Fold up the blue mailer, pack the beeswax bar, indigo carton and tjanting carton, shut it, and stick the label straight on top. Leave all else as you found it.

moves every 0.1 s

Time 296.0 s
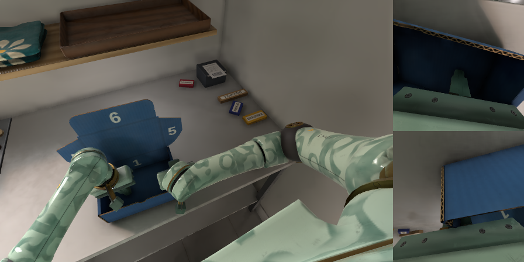C551 R483651328481582554406501466009e562592317 L446655311512599511407515465000e420603236

R502511502503499494500e492501500
R503510503504499492500
R504510504505500491508
R504510504505501491500
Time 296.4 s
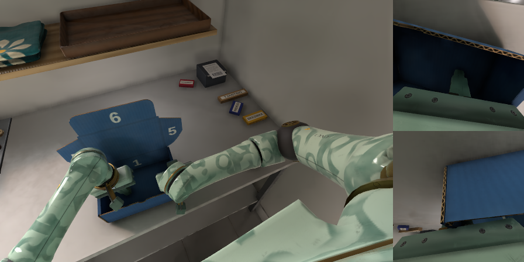C551 R484651328485582555407508463012e560592318 L446655311512599511407515465000e421603235

R504510504505502492508
R504511504504502494508
R504511504503503495508
R504511503503503496500
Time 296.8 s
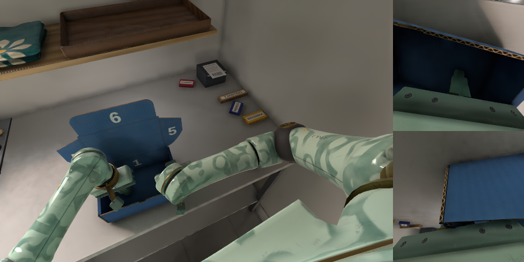C551 R484651328488582556408512463015e559592317 L447655311512599511407515465000e421603236

R503511503503502497508
hold
hold
R503511503503502497510
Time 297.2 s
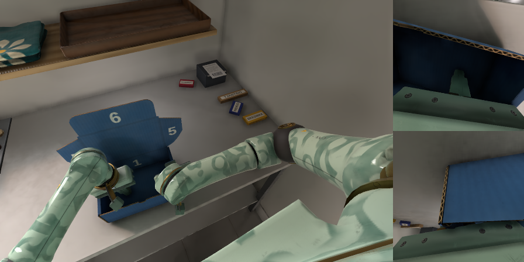C551 R484651328489582556408513463016e558592317 L446655311512599511408515465000e421603235

R503512503503502497504
R502512503502502499497
R501512503
R501512503
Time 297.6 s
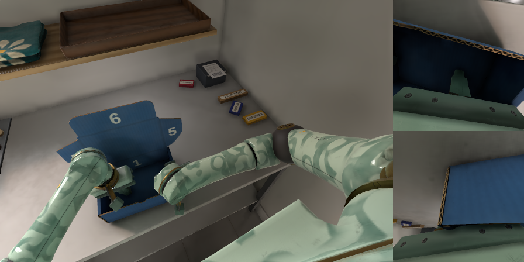C551 R485652328491583556408515464023e558593317 L446655311512599511408515465000e420603236

R501513503503501500497
hold
hold
hold
hold
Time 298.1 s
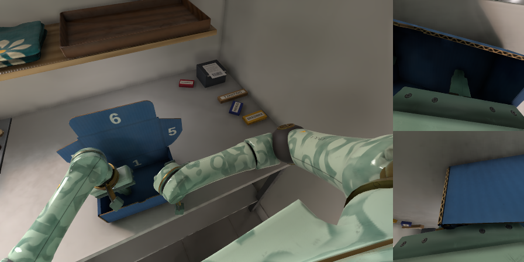C551 R485652328492583555408514464020e558593317 L446655311512599511407515465000e420603236

hold
R502491497504501500517 L497495498
R503470490e502503497 L497479497
R502452486e501503497 L496464498
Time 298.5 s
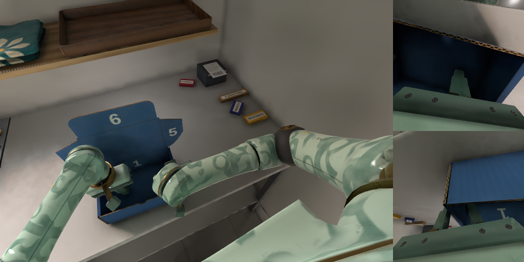C552 R486643324492582556408515465037e559593315 L446649309512599510408515465000e420603234

R502450484503500500500e498504495 L498460497
R501468490 L498461497
R503486498501501500504 L497462498
R515487505497508503500 L499462498
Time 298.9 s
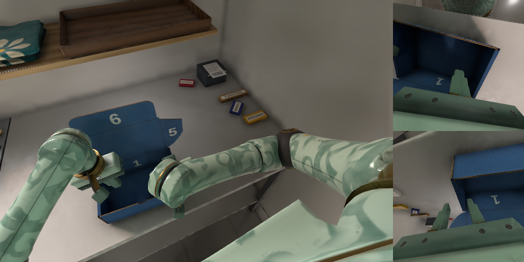C552 R487632321493581558407515467041e559595314 L445632308512599511408515465000e415599236

R529478512494515506503 L501462496
R538480522493518507500e534490504 L501462494
R541490530493519506503e539483508 L500463492
R540498535493520506500 L497464490
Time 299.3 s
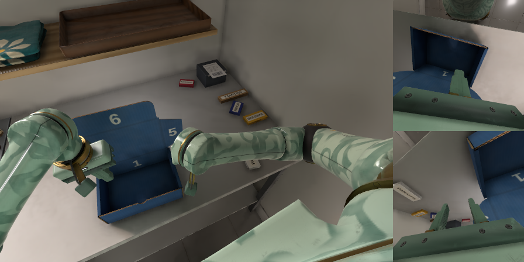C552 R501625330498586551401505488047e572591315 L445619306512599511407515465000e407591241

R539503537493520505504 L493465488
R537507539493520505500 L487467486
R535510540493520505503 L482470485e475477494
R533512541494520504500 L476475484e477481488
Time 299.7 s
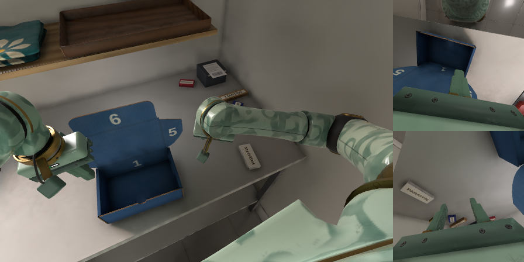C552 R518629348505591540402496521054e586584316 L439604300512599511407515465000e397581241

R531513541495520504504 L472480484
R530514542495521503500 L468484484
R530514542495521503503 L467487485
R530514542496521502500 L465490486e484492477
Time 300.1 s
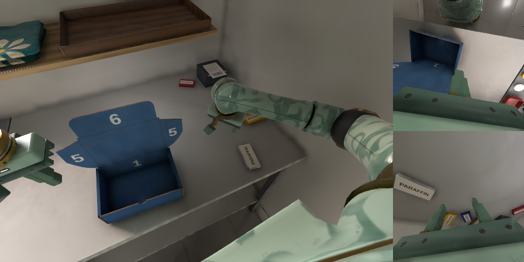C552 R531635366512595530413495549061e589581317 L426597294512599511407515465000e387574232

R531513542497521502503 L465493486e487496476
R533510540497521501500 L464495487e489496476
R536506538497521501504 L464496488e490495476
R540502534497521501500 L464498487e491494476
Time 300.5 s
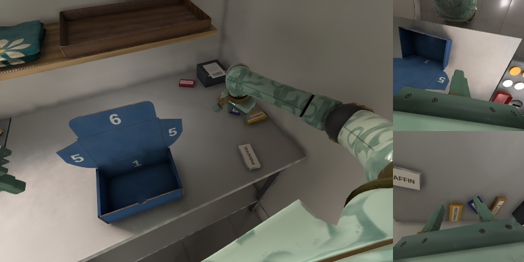C552 R545639383518596521433497574068e586579319 L411595288512599511407515465000e382572222

R543501530497521500503 L464499488e489491476
R545506524498521499500 L464500488
R541512517498520498500 L465500490
R526510509499512498500 L478500493
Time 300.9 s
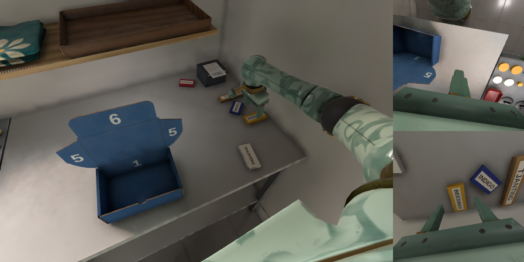C552 R563641392523597511457500590071e584577322 L396595284512599510408515465000e379569213

R509504502500504499500 L492500497
hold
R500500499
hold
hold
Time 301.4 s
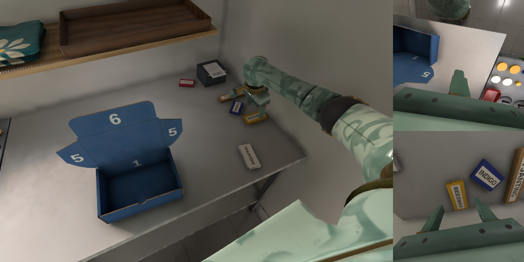C552 R564642392524597511458500591071e583577322 L396595284512599510407515465000e379569212

hold
R500500499 L501499499
hold
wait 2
R507517502500501500500
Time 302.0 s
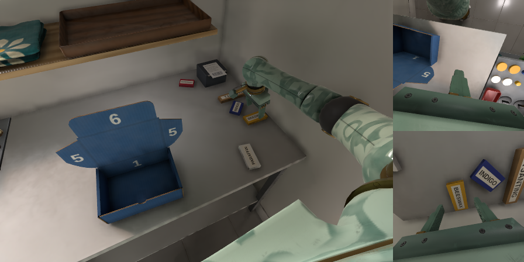C552 R564643392524597511458500591071e583577322 L396595283512599510407515465000e379568212

R512533504500502501500
R510532503 L500500500
R505520502
R502509501
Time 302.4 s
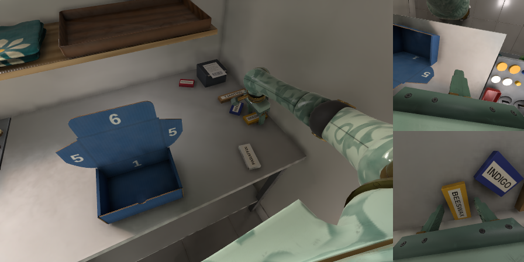C552 R567653393523597510459500591071e579580322 L396595283512599510407515465000e379568212

R501503500
hold
hold
hold
R500499500501500500496
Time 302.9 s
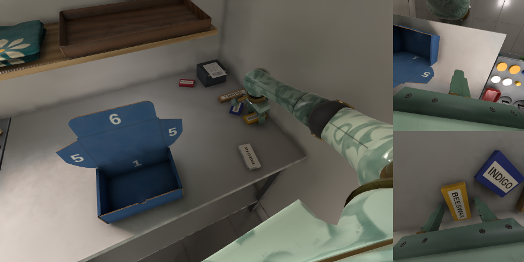C552 R568654393523597510459500591071e578580322 L396595283512599510407515465000e379568212

hold
R501500499500500500496
hold
R500500500500500500496
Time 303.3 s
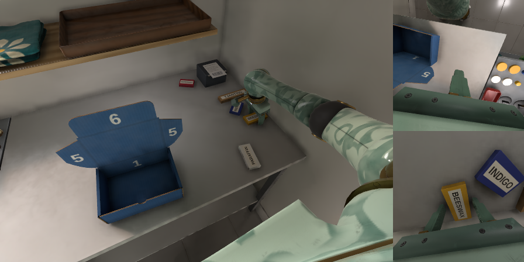C552 R568654393523597511459500591064e579580322 L396595283512599510407515465000e379568212

hold
R500499500500500500496
hold
R500499499500500500496
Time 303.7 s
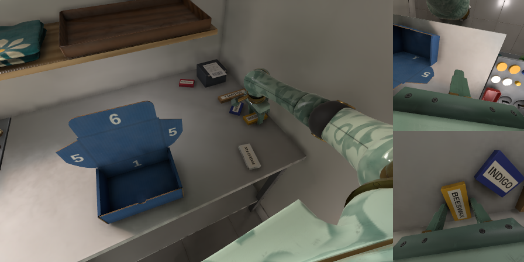C552 R568654393523597511459500591052e578580322 L396595283512599510407515465000e379568212

hold
R500500500500500500496
hold
R500499500500500500496
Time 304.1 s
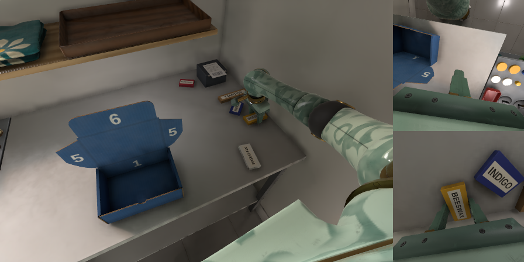C552 R568654393523597511459500591045e578580322 L396595283512599510407515465000e379568212

hold
R501499499500500500496
R500500499
hold
hold
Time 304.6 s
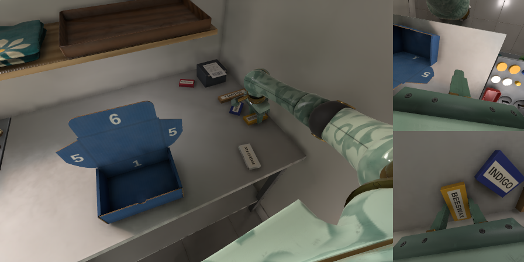C552 R568654393523597511459500591045e578580322 L396595283512599510407515465000e379568212

hold
R500487500
R499475498500498500500
R489471488497486500500
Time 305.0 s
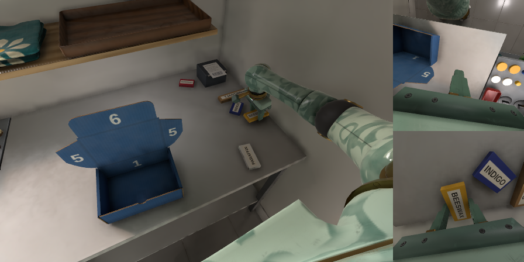C552 R567648393523597511457500590045e582579322 L396595283512599510407515465000e379568212

R478475476494474499500e522493494
R470484466492467499500
R466493462492465499500
R465498459493465499500
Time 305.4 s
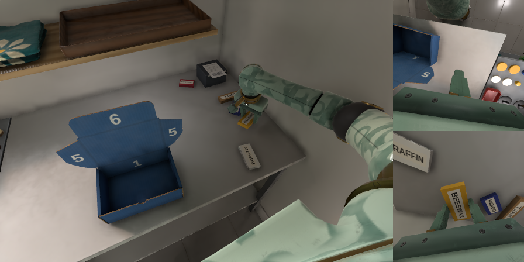C552 R556643381520597512425507565045e590578319 L396595284512599510407515465000e379569212

R464498459493465499500
R464497459493465500500
R464495459494465500500
R464493460495465499500
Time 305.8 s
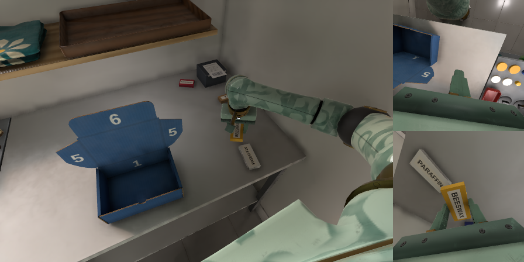C552 R540641363514598513402512514045e592579316 L396595284512599510407515465000e379569212

R463491461495465499500
R462489463495464499500
R462488464496464499500
R461487465497465499500
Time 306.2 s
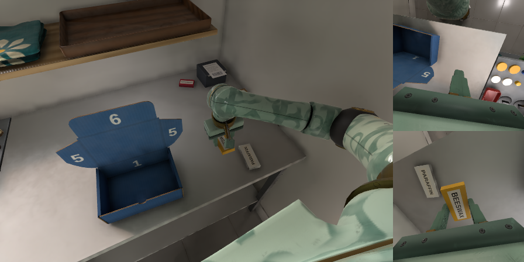C552 R524636347509599513408514463045e588580317 L396595284512599510407515465000e379569212

R460486467497465499500
R459485469497465499500
R458485470498465499500
R457485472499465499500
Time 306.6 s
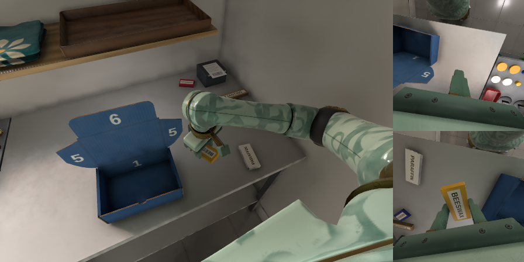C552 R509631336505599513433513427045e578583321 L396595284512599510407515465000e379569212

R457486473499465499500e462507506
R456487474499465499500e459507504
R454488476500465499500e456505502
R452489478501466499500e454503499
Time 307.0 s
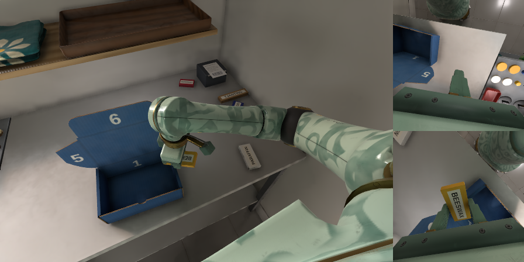C552 R487625324500599514485513402045e561585323 L396595283512599510407515465000e379568212

R453494480501466499500e455505495
R454503484501465499500e459511488
R459512489501467499500e465514483
R475510495501480500500e480510487
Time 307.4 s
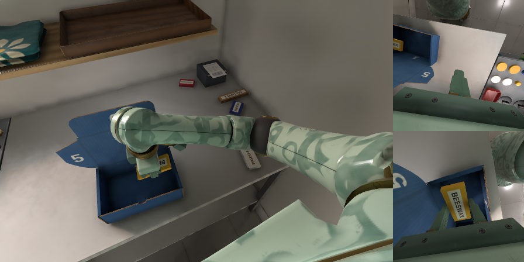C552 R469627318496599513532514406045e543588318 L396595283512599510407515465000e379569212

R491504498501493501500
hold
hold
hold
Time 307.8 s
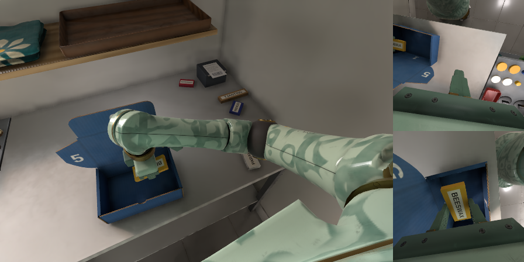C552 R468628318494599514534515407045e542589317 L396595283512599510407515465000e379569212

hold
R501500501
hold
R501499500
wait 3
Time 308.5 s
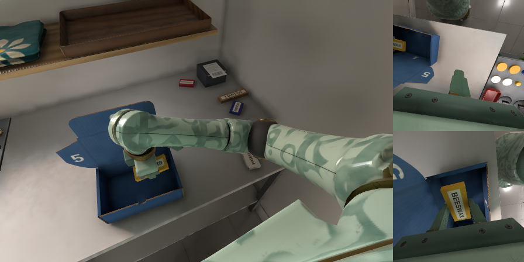C552 R469628318495599514534515407045e542589317 L396595284512599510407515465000e379569212

R499513503
R498527507
R497534508
R497533508
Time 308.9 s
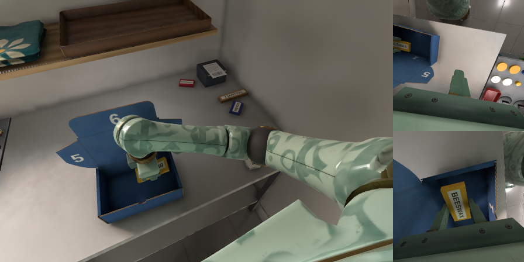C552 R468637321495599514534514407045e542593314 L396595283512599510407515465000e379569212

R497533507
R497532507
R498525506
R498518504
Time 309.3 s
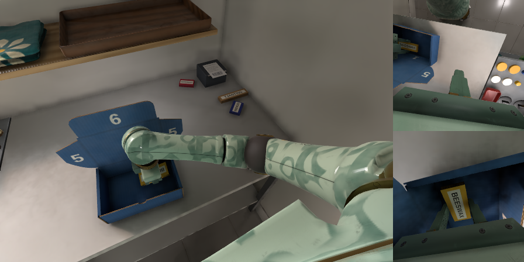C552 R467650324495599514534515407045e542596311 L396595283512599510407515465000e379569212

R499511502
R500507501
R500504500
R500502500500500499510
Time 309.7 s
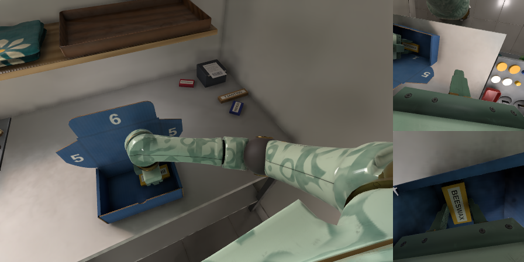C552 R467653324494599514534515407045e542596310 L396595284512599510407515465000e379569212

R500500500500500499508
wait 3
R500500500
hold
hold
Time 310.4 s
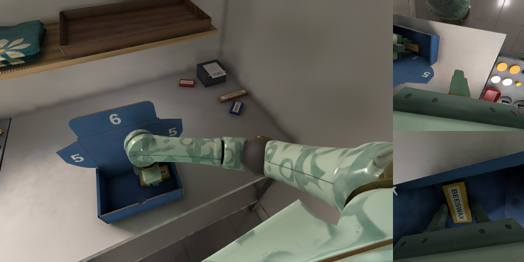C552 R467653324495599514534515407053e541596310 L396595284512599510407515465000e379569212

hold
R501479498
R501460497
R502450496
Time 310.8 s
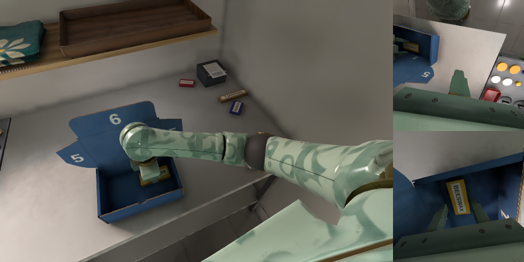C552 R467643324495599514534515407053e542595312 L396595284512599510407515465000e379569212

R504452495500502500503
R516458492501512501500
R530467489503522501500
R544481495503528501500
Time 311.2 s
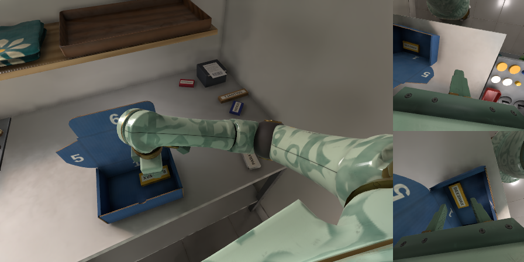C552 R475627320496598518514518403056e546590317 L396595284512599510408515465000e379569212

R551494506503529501503
R551503519503529502500e546497504
R548507527504529503500e545499498
R545508533504529503500e541498496
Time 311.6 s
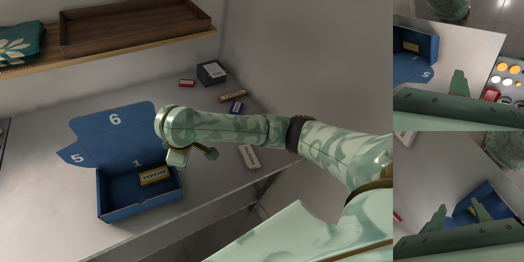C552 R495628329501597524472523407059e564588319 L396595284512599510408515465000e379569212

R541507538505529503504
R538507541505528504500
R536507543506528505500
R534507544506528505500
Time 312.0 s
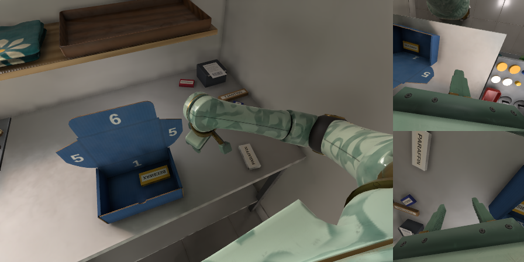C552 R509631344505596529440526424063e578586318 L396595283512599510408515465000e379569212

R532506544506527505503
R530505546507527506500
R529504547507527507500
R529504547507527507500
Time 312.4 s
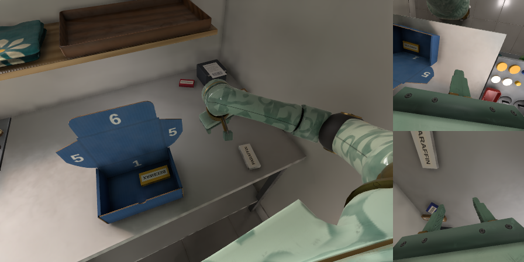C552 R522633363510593534414525456066e584584317 L396595284512599510408515465000e379569212

R528503547508527507504
R527503548509526508500
R526502549509526508500
R527501549509526509500
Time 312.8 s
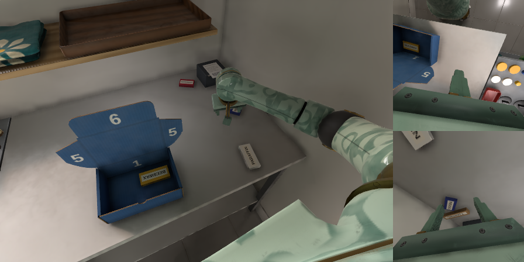C552 R535635386515590541401516500070e584583318 L396595284512599510407515465000e379569212

R526503547509526509504
R525511543509526510500
R522518535509524509500
R514514520507514506500
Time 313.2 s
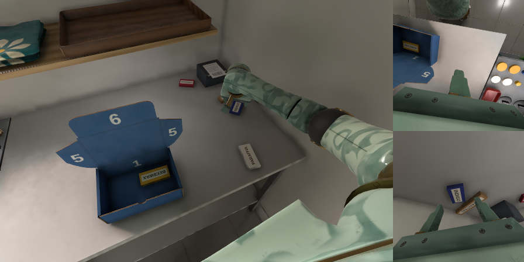C552 R546640403519587545407502536074e579583320 L396595283512599510407515465000e379569212

R504505507503505502500
hold
hold
hold
hold
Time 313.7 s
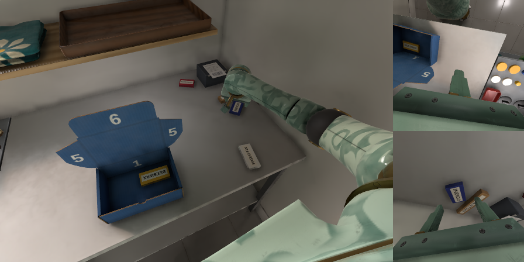C552 R546641403519587546407500537074e578584320 L396595284512599510407515465000e379569212

hold
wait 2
R503509503
R506518508
R507523510
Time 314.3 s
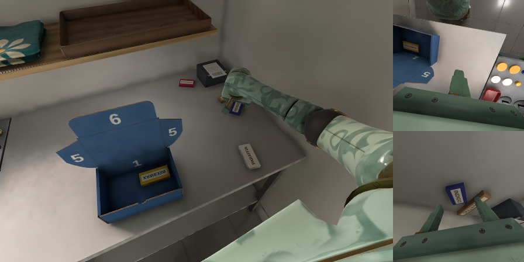C552 R547645405519587546407501537074e576584320 L396595284512599510407515465000e379569212

R506522510501501500500
R505519508
R503515506
hold
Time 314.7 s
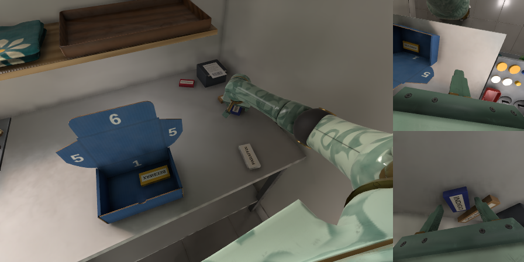C552 R549653408520586546408500538074e570585321 L396595284512599510407515465000e379569212

R500502500
hold
hold
R500499500500500501496
hold
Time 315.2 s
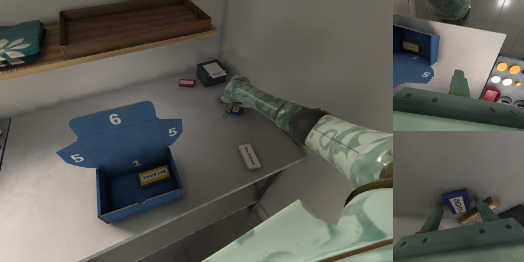C552 R549654409519586547407500538073e570585321 L396595283512599510407515465000e379569212

R501500500500500500496
R501500500500500500496
R500499500500500500496
R500499500500500500496
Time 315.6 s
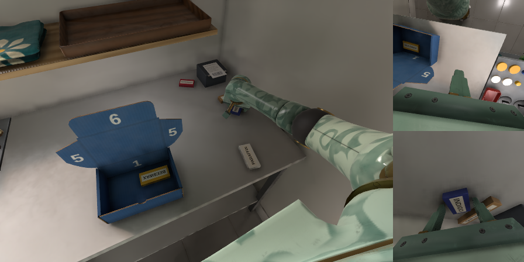C552 R549654409519587546407500538065e570585321 L396595283512599510407515465000e379569212

R500499499500500500496
R500499499500500500496
R500500500500500500496
R500500500500500500496
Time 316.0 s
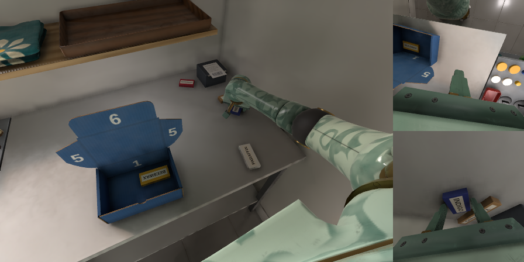C552 R549654409519587546407500538057e570585321 L396595284512599510407515465000e379569212

R500499500500500500496
R500499499500500500496
R500499499500500500496
R500500500500500500496
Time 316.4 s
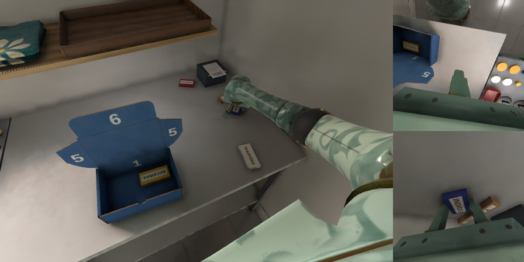C552 R549654409519587546407500538049e570585321 L396595284512599510407515465000e379569212

R501500500500500500496
hold
R500500499500500500496
hold
R500500500
R500500500500500500506
hold
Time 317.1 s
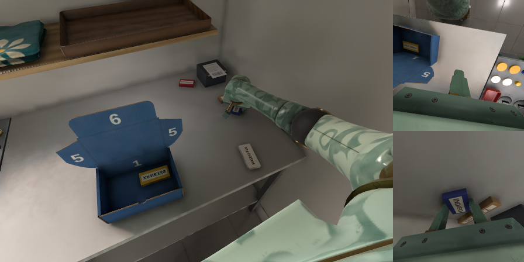C552 R549654409519587546407500538047e570585321 L396595284512599510407515465000e379569212

R500498500
R500488500
R499476497500499500500
R493469483497491498500e527495496
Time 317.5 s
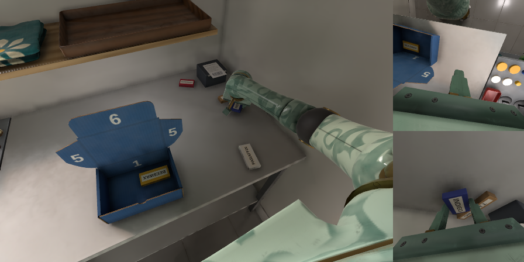C552 R549647408518587546407500536047e573584321 L396595283512599510407515465000e379569212

R485469466493482495500e532495493
R479474455491478494500e530496491
R476480451491477494500
R474485450492477495500
